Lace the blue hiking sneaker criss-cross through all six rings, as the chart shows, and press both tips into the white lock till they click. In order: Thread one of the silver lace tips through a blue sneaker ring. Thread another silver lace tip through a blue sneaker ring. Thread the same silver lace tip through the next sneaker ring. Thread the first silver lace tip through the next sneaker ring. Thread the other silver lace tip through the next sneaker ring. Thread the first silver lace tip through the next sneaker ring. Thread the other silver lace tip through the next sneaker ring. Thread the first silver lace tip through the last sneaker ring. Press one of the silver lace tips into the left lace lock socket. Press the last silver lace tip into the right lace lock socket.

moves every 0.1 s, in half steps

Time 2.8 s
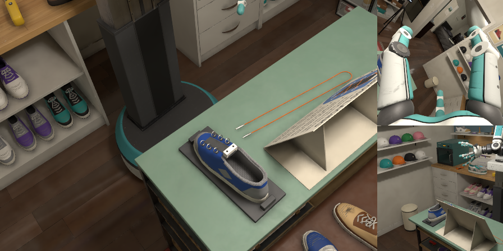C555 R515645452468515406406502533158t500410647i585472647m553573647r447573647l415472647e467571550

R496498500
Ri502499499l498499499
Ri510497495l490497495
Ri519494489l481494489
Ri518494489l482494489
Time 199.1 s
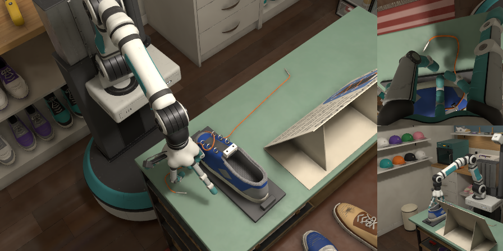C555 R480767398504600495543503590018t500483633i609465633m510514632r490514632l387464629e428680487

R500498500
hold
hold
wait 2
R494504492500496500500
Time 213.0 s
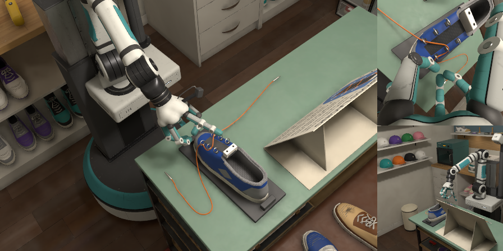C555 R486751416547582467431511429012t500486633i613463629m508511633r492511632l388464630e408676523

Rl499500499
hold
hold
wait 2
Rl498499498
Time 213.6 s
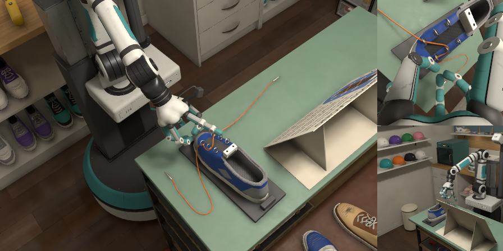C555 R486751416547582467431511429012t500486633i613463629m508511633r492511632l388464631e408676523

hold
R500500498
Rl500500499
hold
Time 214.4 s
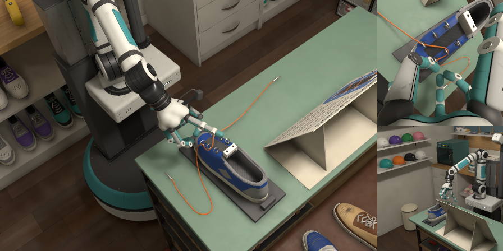C555 R488752415553580473433520428012t500486633i613463629m508511633r492511632l391465633e410676520

R525522479523494473500
R523520481519494477500l496499496
R519518487513496483500
R516514493508498492500
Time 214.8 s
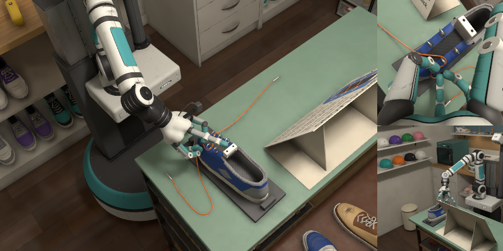C555 R494757411565574485440539430012t500486633i613463629m508511633r491511632l391465633e415675510

R512512495
R508510500
R504506500500500498500
hold
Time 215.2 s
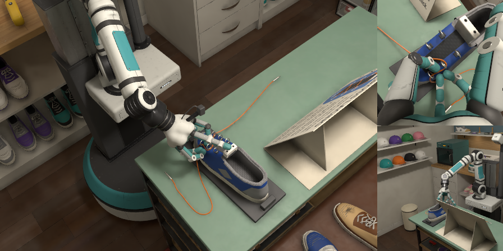C555 R496759411566574486440540430012t500486633i613463629m508511633r491511632l391465633e416676507

Rt500502500m499499500r501499500
Rt500505500m497496500r503496500
Rt500505500
Rt500505500m497496500r503496500
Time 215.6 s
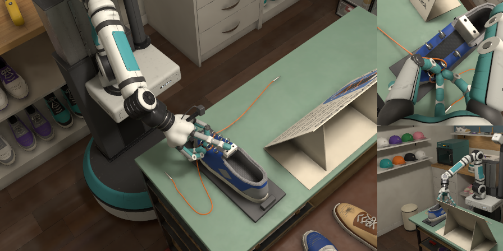C555 R495759411566574486440540430005t500490633i613463629m507508633r493508633l391465633e416676507

Rt500505500m496495500r504496500
R500500500t500505500m495495501r505495501
Rt500505500m495495501r505495501
Rt500502499m494495499r503498499
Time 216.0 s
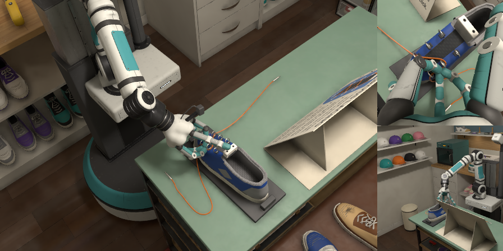C555 R495758411566574485440540430000t500493635i613463629m506505636r494506635l391465633e416676507

Rt500503497m496498497r503498498
Rt500506495i499501501m494496495r505496496l497499498
Rt500507495i495502504m494495495r506495496l501500501
R502502502i493502506l504501503
Ri494502505l506502505
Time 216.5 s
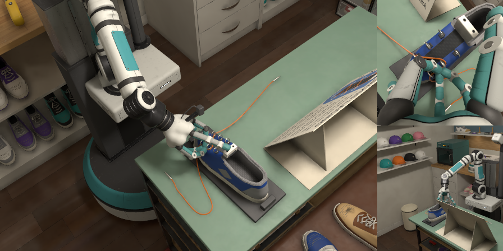C555 R495758411566574485440540430000t500493635i609464632m506504636r494505635l391464633e416676507

Ri494502505l505502504
Ri494502505l505502504
Ri494502504
R502500500i496501503l504501502
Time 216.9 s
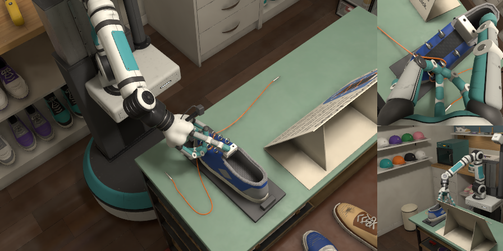C555 R495758411566574485440540430000t500493635i602467639m506504636r494505635l398467638e416676507

R498498500i499501501l502501501
R496492498i498501501l502501501
R492486498i500500499l504501503
R492478498t500506495i501499499m494496496r505495496
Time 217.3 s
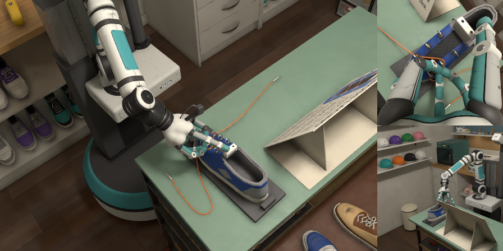C555 R494757411566574486440540430000t500493635i598468641m506504637r494505636l401468640e416676508

R494474500t500505496i499500500m495497497r505496497l502500501
R498476504i499500500l497499498
R504478508i500501500m495497496l495499497
R513484513i502500499l497499497
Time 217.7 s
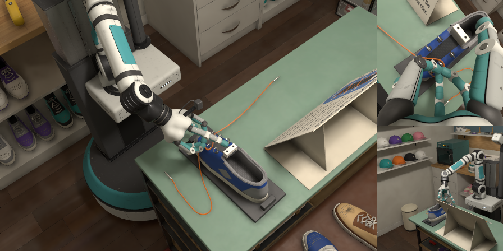C555 R494752411566574486440540430000t500493635i598468640m506504637r494505636l401468640e415675510

R515490515i503499499l497499497
R511494511
R506496508i500500499l499500499
Ri504499497
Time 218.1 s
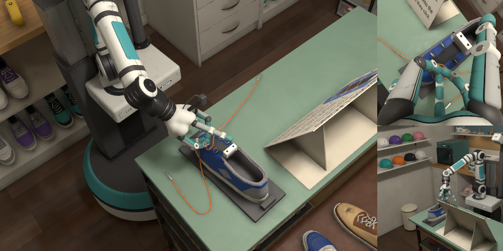C555 R497751414566574486440540430000t500493635i602467639m506504637r494505636l398467638e414675511

R500498502
Ri506498495
hold
hold
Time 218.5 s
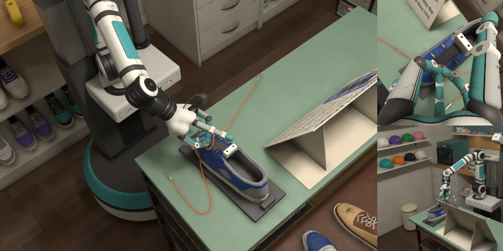C555 R498751414566574486440540430000t500493635i604466637m506504637r494505636l399467638e414675511

hold
hold
R502500504
R505500510
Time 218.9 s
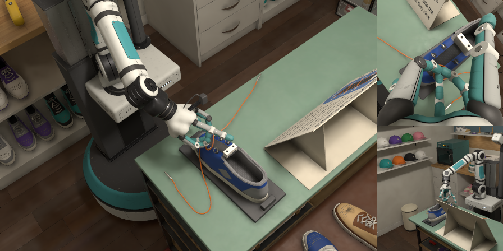C555 R498751414566574486440540430000t500493635i603467638m506504637r494505636l399467638e414675511

R505502518
R507506522
R505506518
R503502512
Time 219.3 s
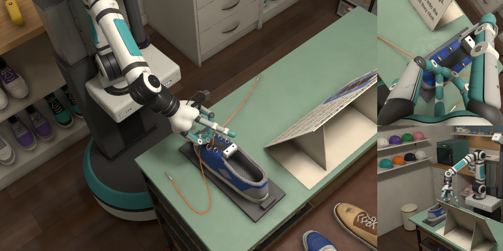C555 R500752418566574486440540430000t500493635i603467638m506504637r494505636l399467638e413675514

R500500506
hold
hold
hold
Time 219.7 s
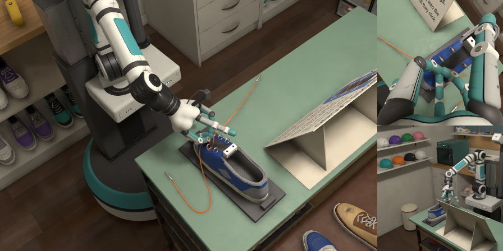C555 R500752419566574486440540430000t500493635i603467638m506504637r494505636l399467638e413675514

hold
R494494496
R490488493
R483480487
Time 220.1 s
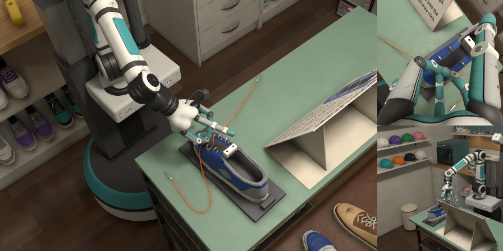C555 R498751418566574486440540430000t500493635i603467638m506504637r494505636l399467638e413675514

R481474481500500502500
R481468481498500508500
R485464485497498514500
R494460492497498522500
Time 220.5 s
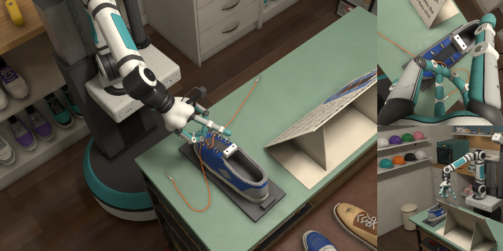C555 R495744415562577485439536429000t500493635i603467638m506504637r494505636l399467638e413675514

R502462498495498528500
R514470499495498526500
R526482503497500518500
R536498502
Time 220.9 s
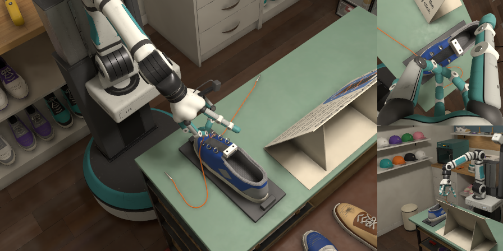C555 R499739414546587483434521428000t500493635i603467638m506504637r494505636l399467638e415675511

R540510500
R536518492
R527524485
R517520485
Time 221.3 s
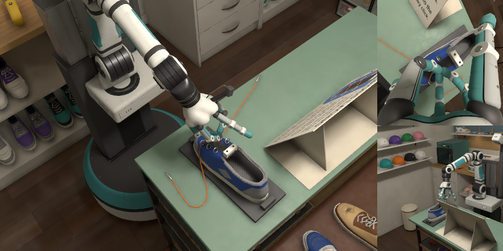C555 R507743412546587483434521428000t500493635i603467638m506504637r494505636l399467638e419676506

R509512489
R504506494
hold
hold
hold
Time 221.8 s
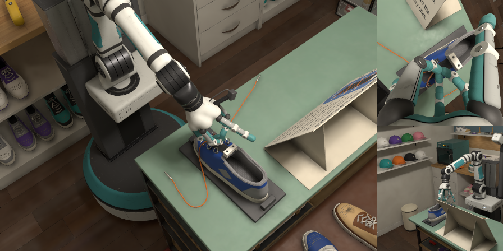C555 R508745411546587483434522428000t500493635i603467638m506504637r494505636l399467638e420676504

hold
hold
R496498502
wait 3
R496500500
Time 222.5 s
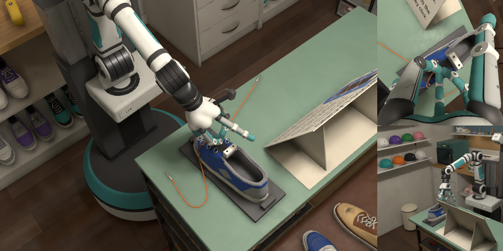C555 R508745411546587483434522428000t500493635i603467638m506504637r494505636l399467638e420676504

R494504500
R494504498
R494504498l499500500
Rt500501496i507498494m497500496r503499496l497499498
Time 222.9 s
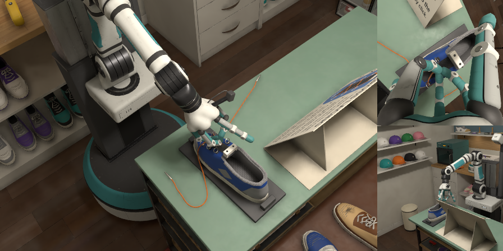C555 R507746411546587483434522428000t500493635i603467638m506504637r494505636l398467638e420676504

Rt500494498i506498495m502507499r499505497l493497495
Rt500490499i506498495m504511499r496509498l490497492
Rt500491500i504499497m504510500r496509500l491497493
Ri504499497m502505497r497505499
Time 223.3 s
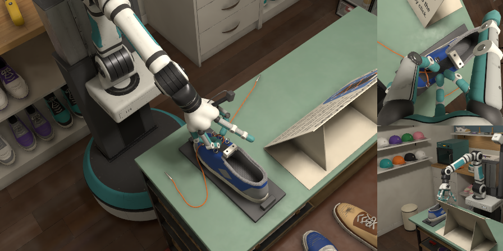C555 R507746411546587483434522428017t500484633i606466635m510513635r491513634l388464630e420676504

Ri504499497
Ri504498496
Ri504498496
Ri504498496
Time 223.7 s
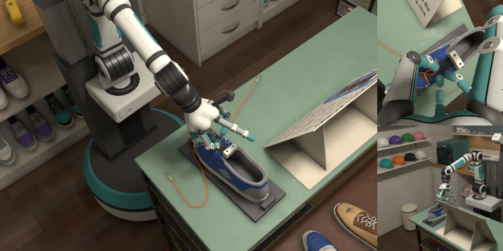C555 R507746411546587483434522428018t500483633i611464631m510514633r490514633l387463629e420676504

hold
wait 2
R498496500
R498486500e502488498
R498474500e502474498
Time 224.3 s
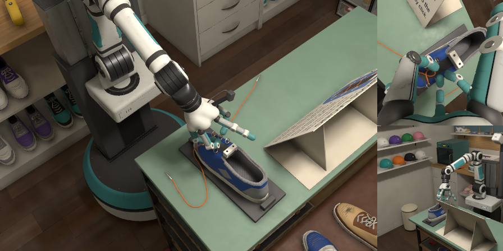C555 R507745411546587483434522428018t500483633i613463629m510514633r490514633l387463629e420675504

R498462500e502464498
R496454500e500460500
R496448500e500458500
R498450502e500458500
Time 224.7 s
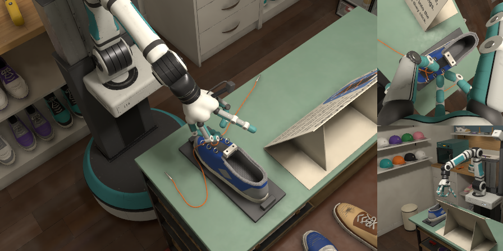C555 R507735411547587483434522428018t500483633i613463629m510514633r490514633l387463629e420666504

R498456502e500460498
R498458500e502460498
R498458500e502460498
R496458500e500460498
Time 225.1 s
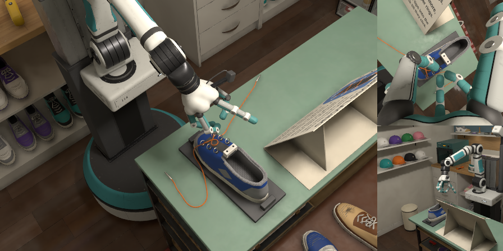C555 R507725411546587483434522428018t500483633i613463629m510514633r490514633l387463629e420657504

R496462500e500460498
R498458500e502460498
R498458500e502460498
R498460502e500460500
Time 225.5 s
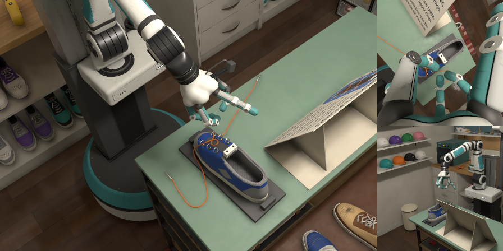C555 R507717411546587483434522428018t500483633i613463629m510514633r490514633l387463629e420648504

R496460502e500460500
R496458500e500460498
R498462500e502460498
R498470500e502460496
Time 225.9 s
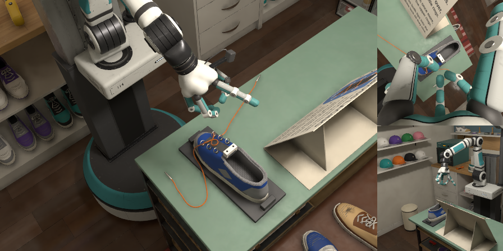C555 R507708411546587483434522428018t500483633i613463629m510514633r490514633l387463629e420639504

R498482500e502474498
hold
hold
hold
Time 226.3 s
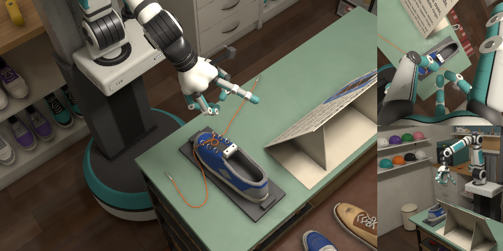C555 R507706411546587483434522428018t500483633i613463629m510514633r490514633l387463629e420636504

hold
hold
R503506516494490504500
R508518536486480509500
R517534561479468513500
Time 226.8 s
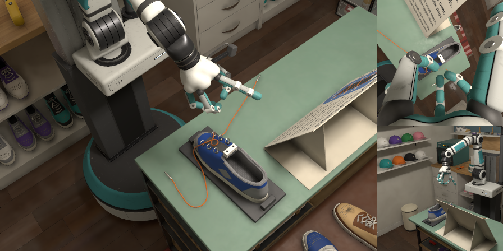C555 R508708415545588482439516422018t500483633i613463629m510514633r490514633l387463629e419636506

R524544579473458517500
R529552593467450522500
R531556599465444524500
R529556599469444526500
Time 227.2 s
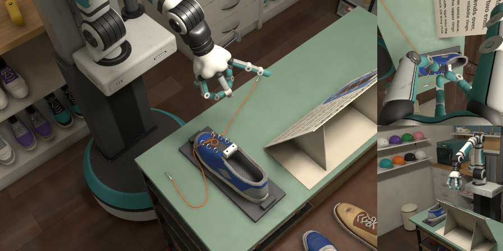C555 R514720434538589476472487405018t500483633i613463629m510514633r490514633l387463629e415636511

R529554595471448526500
R531556595473446527500
R533560596475444527500
R537562592479446527500
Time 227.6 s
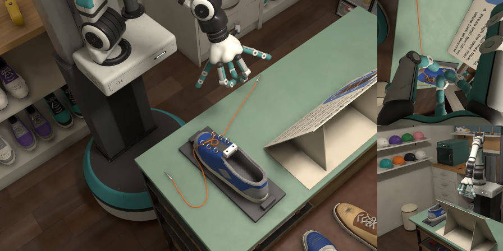C555 R522733455530591471517465408018t500483633i613463629m510514633r490514633l387463629e417636511

R540564584487450527500
R544562572495454524500
R543562564501458522500
R545564564505458522500
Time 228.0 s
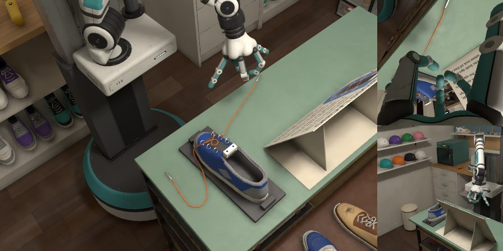C555 R530746471523594473551465422018t500483633i613463629m510514633r490514633l387463629e432637508

R547566566507456522500
R545562562507458520500
R541556556507462516500
R530542544507472510500
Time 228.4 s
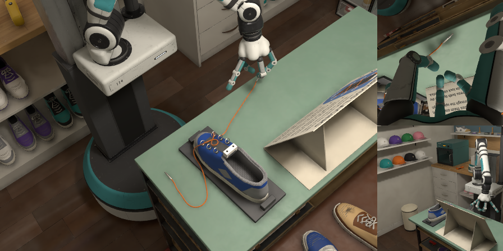C555 R541761485514598483578479442018t500483633i613463629m510514633r490514633l387463629e450643507

R520528529504480506500
R507512514
hold
R498496500500500500500
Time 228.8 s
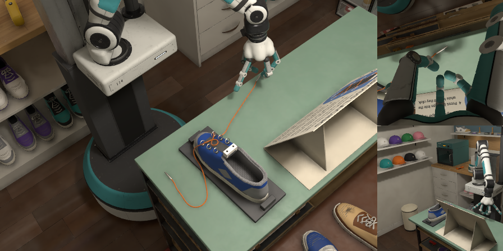C555 R545766490511598487586484451018t500483633i613463629m510514633r490514633l387463629e455645508

hold
R498498500
hold
hold
R494508502506500504500
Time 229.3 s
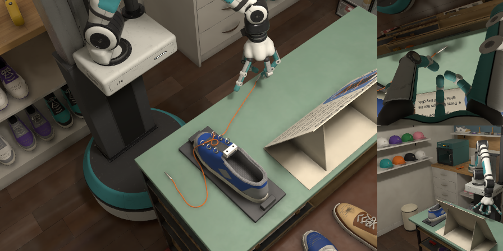C555 R545766490511598487586484452018t500483633i613463629m510514633r490514633l387463629e455646508

R492522506510502507500
R490538509515504513500
R491546511517504515500
R492542506513504509500
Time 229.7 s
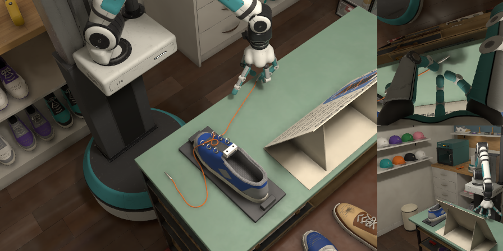C555 R543774493502600497586497449018t500483633i613463629m510514633r490514633l387463629e461649505

R494530504506502504500
R494518502502500502500
R496510500
hold
